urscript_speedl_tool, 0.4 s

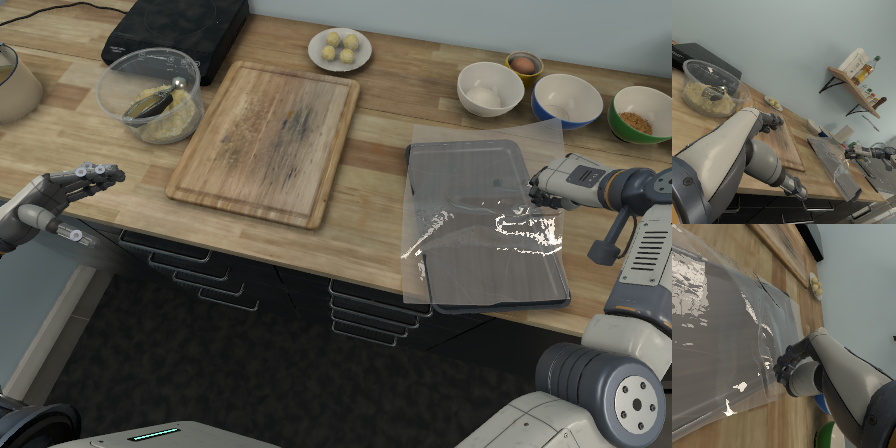R 382 552 314, 26 94 21, -70 4 71, 0, tips 17 47 121, 24 53 125, 6 54 125, -10 43 56, -22 42 51. L -362 464 258, 98 19 -3, -5 11 -99, 96, tips 15 12 123, 21 -106 124, 4 -106 125, -13 -107 122, -28 -104 102. Camera 1556, 0 90 44, 100 0 0

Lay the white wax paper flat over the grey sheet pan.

speedl(in_tool([0.023, -0.007, 0.099, 0.03, -0.06, 0.01]), a=5) # right
rq_move(255) # right
set_thumb([0.000, 0.000, 0.000]) # right
set_index([0.000, 0.000, 0.000]) # right
set_middle([0.000, 0.000, 0.000]) # right
set_ring([0.000, 0.000, 0.000]) # right
set_little([0.000, 0.000, 0.000]) # right
speedl(in_tool([0.000, 0.000, 0.000, 0.00, 0.00, 0.00]), a=5) # left
rq_move(0) # left
set_thumb([0.000, 0.000, 0.000]) # left
set_index([0.000, 0.000, 0.000]) # left
set_middle([0.000, 0.000, 0.000]) # left
set_ring([0.000, 0.000, 0.000]) # left
set_little([0.000, 0.000, 0.000]) # left
